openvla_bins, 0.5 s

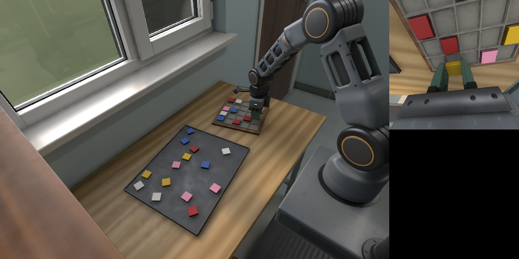R 272 -67 981, 9 74 66, 43 -63 65, 29. Base. Camera 689, -9 -74 -67

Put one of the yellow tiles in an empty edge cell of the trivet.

129 140 138 130 128 128 66 128 128 128
